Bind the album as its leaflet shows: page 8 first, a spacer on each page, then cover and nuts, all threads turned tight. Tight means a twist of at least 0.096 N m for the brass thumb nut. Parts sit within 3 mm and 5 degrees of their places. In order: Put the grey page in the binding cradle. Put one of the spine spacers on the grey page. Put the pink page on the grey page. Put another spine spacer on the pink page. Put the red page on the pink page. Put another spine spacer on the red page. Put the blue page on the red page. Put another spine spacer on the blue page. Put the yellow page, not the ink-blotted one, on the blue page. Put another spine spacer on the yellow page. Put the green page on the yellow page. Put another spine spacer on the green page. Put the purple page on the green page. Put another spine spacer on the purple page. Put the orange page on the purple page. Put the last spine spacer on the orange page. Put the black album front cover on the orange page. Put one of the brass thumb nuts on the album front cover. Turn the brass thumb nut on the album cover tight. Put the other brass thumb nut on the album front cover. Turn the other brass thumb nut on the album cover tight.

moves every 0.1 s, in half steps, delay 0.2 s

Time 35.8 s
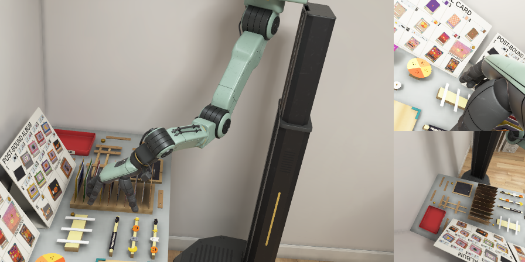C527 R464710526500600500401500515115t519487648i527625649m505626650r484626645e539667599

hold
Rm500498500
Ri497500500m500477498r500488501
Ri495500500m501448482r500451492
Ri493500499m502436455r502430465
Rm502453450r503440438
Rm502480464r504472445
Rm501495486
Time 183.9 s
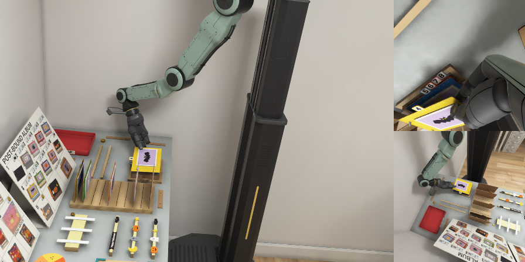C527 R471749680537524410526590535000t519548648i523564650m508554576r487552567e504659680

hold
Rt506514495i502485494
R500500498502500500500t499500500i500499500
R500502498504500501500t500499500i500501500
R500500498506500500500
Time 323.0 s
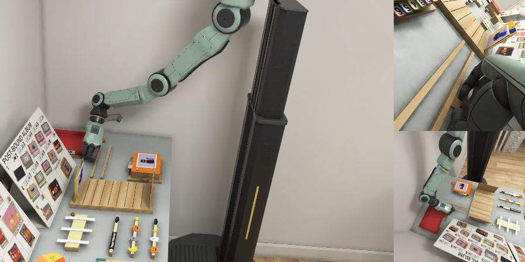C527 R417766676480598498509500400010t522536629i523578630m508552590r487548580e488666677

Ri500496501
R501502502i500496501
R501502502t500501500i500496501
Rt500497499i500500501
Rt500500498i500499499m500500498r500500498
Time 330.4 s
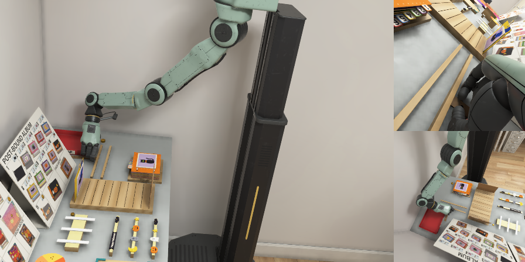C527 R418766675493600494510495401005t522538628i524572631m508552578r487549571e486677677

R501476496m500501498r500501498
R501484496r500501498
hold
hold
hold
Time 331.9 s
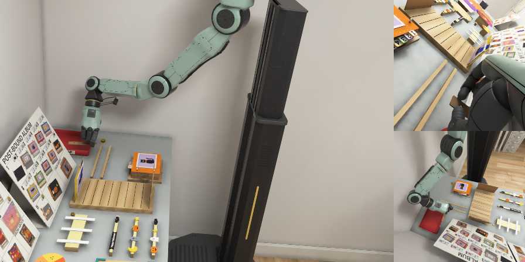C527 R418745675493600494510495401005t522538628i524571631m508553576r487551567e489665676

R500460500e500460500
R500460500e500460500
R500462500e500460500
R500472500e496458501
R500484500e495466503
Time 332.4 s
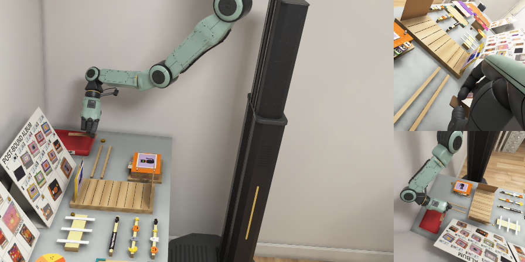C527 R418734675493600494510495401005t522538628i524571631m508553576r487551567e489654676

hold
hold
hold
hold
R502500499
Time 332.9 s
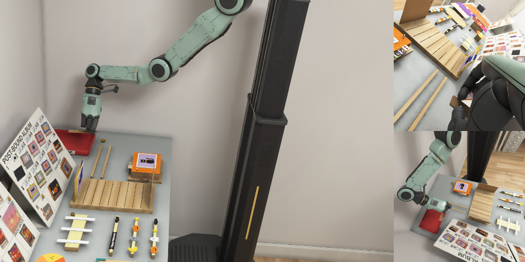C527 R418733675493600494510495401005t522538628i524571631m508553576r487551567e488650676

R517502496
R537506493500502498500
R563512489
R584516486502502499500
R599518481502502499500
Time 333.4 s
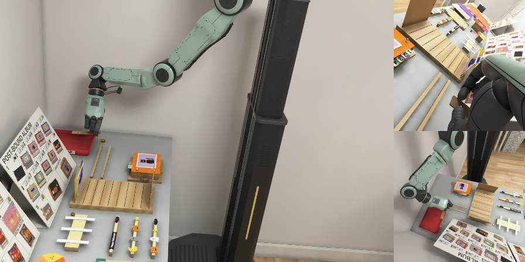C527 R425734673494600495509495401005t522538628i524571631m508553576r487551567e497656673

R606520479502504499500
R610522480503504497500
R610522480
R610522480501502496500
R610522480503504497500
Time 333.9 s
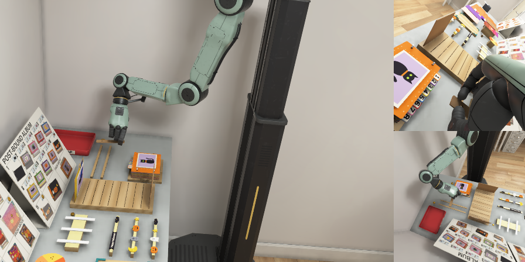C527 R455739668495600497506498400005t522538628i524571631m508553576r487551567e526668661

R608522479503504497500
R606520481503502497500
R593524484
R571528487501502496500
R541532492
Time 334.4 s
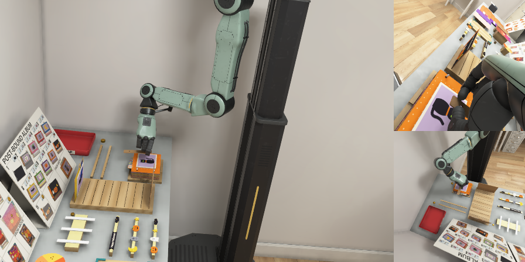C527 R484745663496600499503499400005t522538628i524571631m508553576r487551567e550670648

R515534498
R504532501
R500526500
R500516500
hold
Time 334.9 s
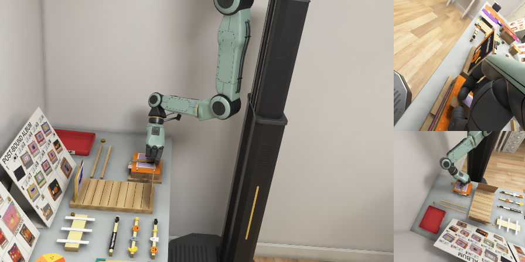C527 R490754662498600500503500400005t522538628i524571631m508553576r487551567e552670646

hold
Rt501504499i500496498r500501500
Rt500501499i500498499r500501500
Rt500499500i500501500r500499500
Rr500499500
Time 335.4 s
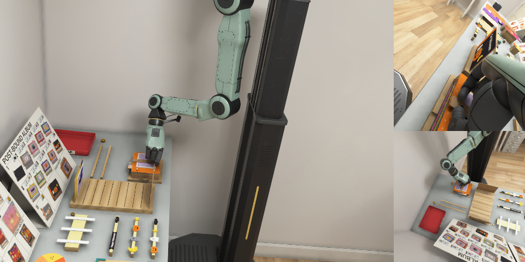C527 R490755662498600500503500400006t522538629i524571631m508553576r487552567e552670647

Rt500499500i500502500
Rt500497500i499505500m500499504r500499504
Rt500495500i499507500m500499508r500499506
Rt500497500m500498509r500499506
Rm500500508r500499507
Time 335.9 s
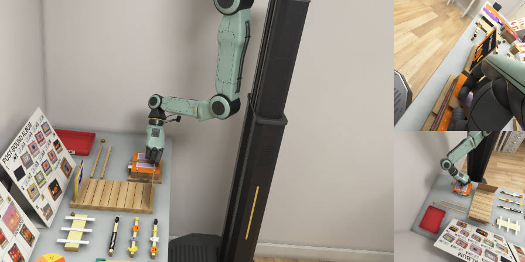C527 R490755662498600500503500400011t522534628i523576631m508552580r487550571e552670647

Rm500501505r500499506
R498498500m500501503r500499505
R494488499
R488480499m500500501
R471486499500500498500
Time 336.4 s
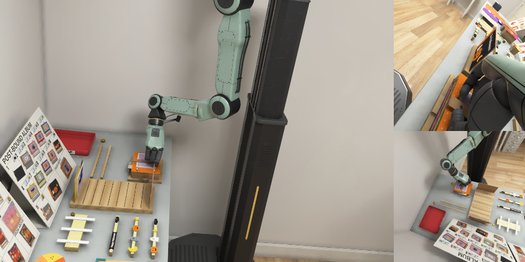C527 R489753662498600500503500400013t522533628i523579631m508552589r487548579e552670647

R457496500
R457502500500498498500
R467502500
R484500500
hold
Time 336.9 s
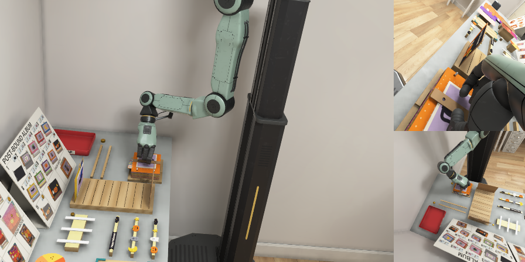C527 R480752662500600500504500400014t522533628i523579631m508552589r487548579e545670651

hold
hold
R498508501500502500500
R498514501
R500514502500502500500
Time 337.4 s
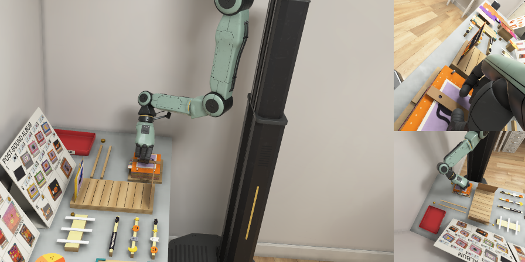C527 R479753662499600500503500400014t522533628i523579631m508552589r487548579e545670652

R502510500
R500506500
hold
R500500500
hold
Rt500501500i500498500
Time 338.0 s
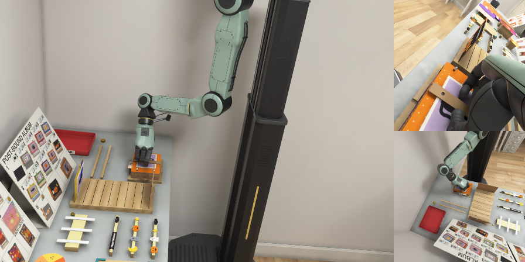C527 R479755662499600500502500400013t522533628i523579630m508552589r487548579e544670652

Rt500505500i500495500
hold
Ri500495500
Ri500495500
Rt500501500i500495500
Rt500499500i500498500
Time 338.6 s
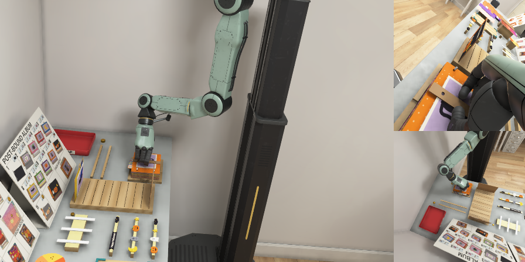C527 R479755662499600500502500400005t522538629i524572631m508552589r487548579e544670652

Ri500499499
Rt501503498i501497498m500500497r500501497
Rt501505498i501496498m500500496r500500496
Rt501504498i501496498
Rt501506498i501494498m500500496r500500497
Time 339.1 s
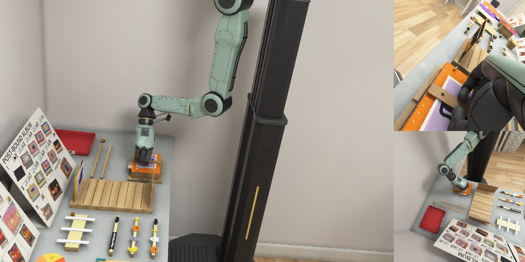C527 R479755662499600500502500400005t522537628i524571630m508553587r487549577e544670652

Rm500500496r500500497
Rt500506498m500500496r500500497
Ri501494497m500500496r500501497
R500498500m500500496r500501497
R499490494498500500500
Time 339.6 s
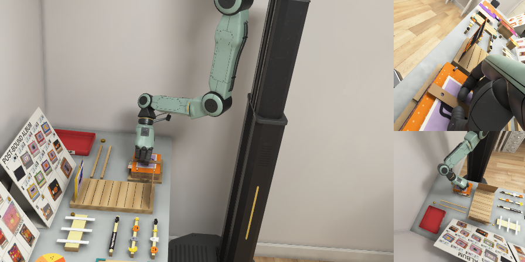C527 R479755662499600500502500400005t522537629i525571631m508553581r487549572e544670652

R501482486496500499500m500501497r500501497
R504478468493502496500
R504480451489504495500
R501488447488504497500m500501499r499502499
R500494449488502499500
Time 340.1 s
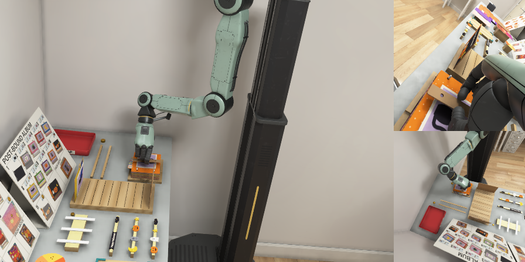C527 R480751655502600495501495400006t522537629i525571631m508554576r487550568e546670651

R502500457490502500500
R502504467494502499500
R500502482496500499500
hold
hold
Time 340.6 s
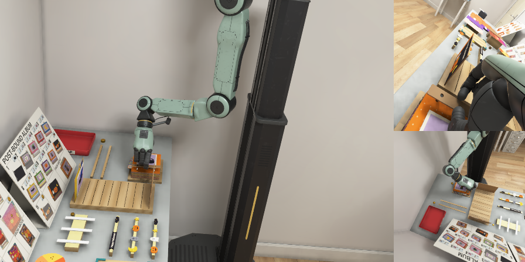C527 R480750644503599489499489401006t522537629i525571631m508554576r486552568e549670650

hold
R500506502500504502500
R499512504500508502500
R500512502
R500508500
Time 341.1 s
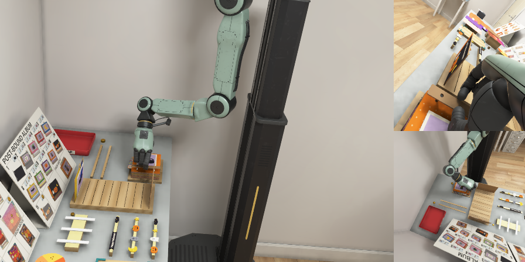C527 R480752645502599488496488401006t522537629i525571631m508554576r486552568e549670650

R498504500
R499502498500498500500
R501504496
R501504496500498500500
R501504494500498500500
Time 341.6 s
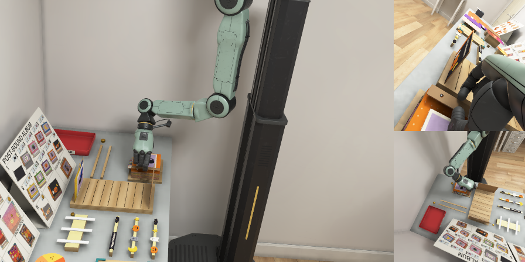C527 R480753644502599488497488401006t522537629i525570630m508554576r486552568e548670650

R501504496500498500500
R500504500t502507497
R500504502500502500500
R500502502
hold
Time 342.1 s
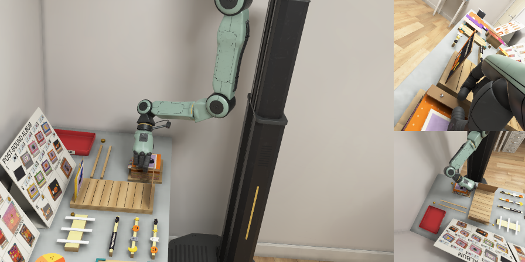C527 R480754644502599488497488401006t522537629i525570630m508554576r486552568e548670650

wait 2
Rt501504498i500497499
R501502502t499500500i500499500
Rt500499500i500501500
R500500500
R500480502t500498500i500502499
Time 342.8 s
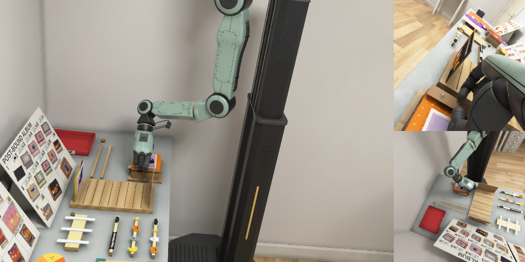C527 R480754644502599488497488401007t522537629i525571631m508554576r486552568e548670650

R494458509500502498500t500498500i499504500m500499502r500499502
R470446530499516487500i499505500m500499506r500498506
R446442551496530474500t500501500m500500507
R433446564495536468500m500500507r501499507
R430452565496536468500m499500507r501499506
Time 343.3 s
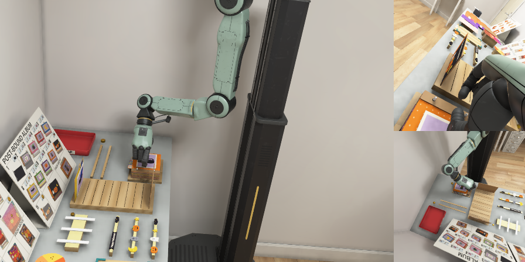C527 R476745649507599487488488402011t522535629i524576630m508553580r486550571e543670652

R446462551496528474500m499499506r501499505
R465474533498520483500r500499503
R484488515500510492500
Rm500500501
hold
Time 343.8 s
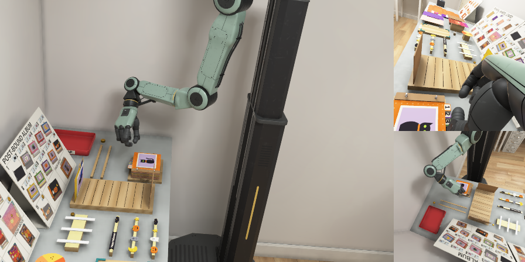C527 R462734662525594479460490409009t522536629i524577630m507553589r487549579e528669661

R500500500
hold
Rt501496505i499505507
Rt501485515i497519517
Rt502465519i496537518
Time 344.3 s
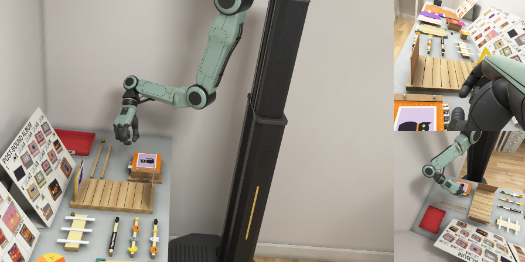C527 R462734662525594479460491409011t522535630i523578632m508553589r487549579e528669661

Rt498461513i498537510
Rt497468504i499527501
hold
Rt498493499
hold
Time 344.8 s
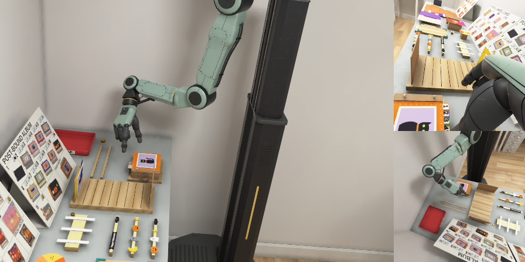C527 R462734662525594479460491409081t520488648i519624649m508553589r487549579e528669661

Rt500501500i500499500
R503500497499504498500t500504501i500495501
R505500495498508493500t500507501i500493501
R510502492494514490500t500510501i500493500
R513502489493518488500t500511500i500495498
R516502485492522484500t500511500i500497498
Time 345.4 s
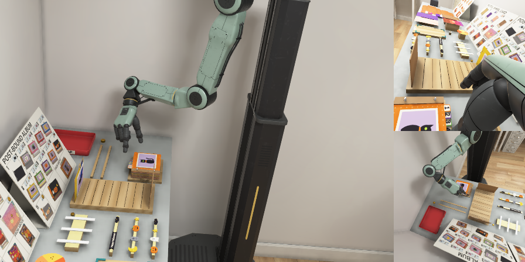C527 R463734661528593475453491412069t520495649i520613652m508553589r487549579e530669661

R518500484490524481500t500510500i500496499
R523502483488526481500t500510500i500494500
R523502483486528480500t500511500i500490500
R522502485486528482500t500510500i500489500
R522504485486526482500t500510500i500489500
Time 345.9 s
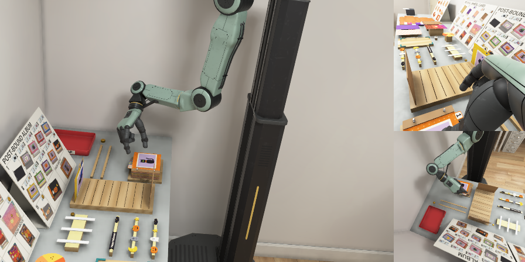C527 R470734655536582456430493429045t520513649i520601650m508553589r487549579e535670658

R522504485485526484500t500509500i500489500
R523502483483528484500t500509500i500489500
R523502483483528486500t499509500i500489500
R523504483481526487500t500510500i501489500
R522504485481526487500t500510500i501489500
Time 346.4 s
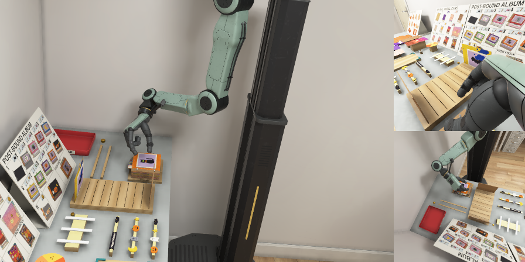C527 R475734650534570437415495448024t520526649i520586650m508553589r487549579e542670654

R522504485480528489500t500511500i501489500
R525504483480528491500t500510500i500495500
R527504484480526491500t500504500i500495500
R527504482480526491500i500498500
R528504480479526493500t500504498i501493498m500500499r500500499
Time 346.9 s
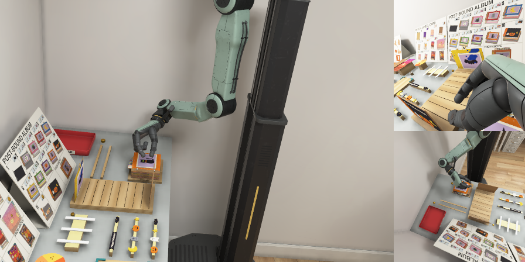C527 R482734644519550416403497476003t520540649i521573650m508553589r487549579e549670647

R523504481481522493500t500502500i500499500m500500501r500500501
R520504484485518494500t500501500
R517504488489514495500m500500501r500500501
R512502493490510498500
R505500495494506499500
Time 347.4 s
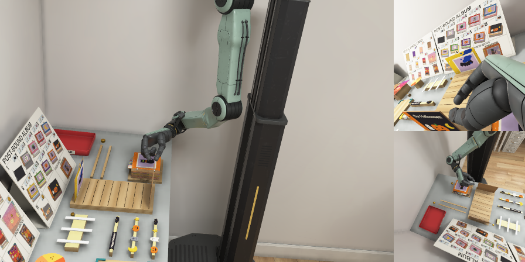C527 R487735640505537407400500494001t520542649i521571650m508553590r487549580e553669638

hold
hold
hold
R505512489501500504500
R508524475501500506500
R506526467
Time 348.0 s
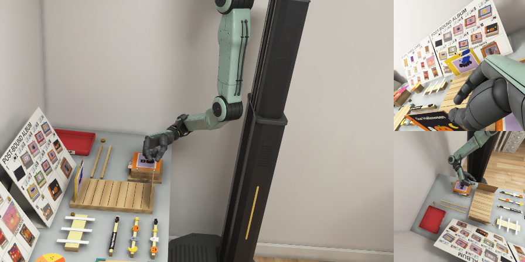C527 R488735639503534406400499497001t520542649i521571650m508553590r487549580e554669637

R504522468501500504500
R503516472
R502510476
R501506480
R500506482500500500500
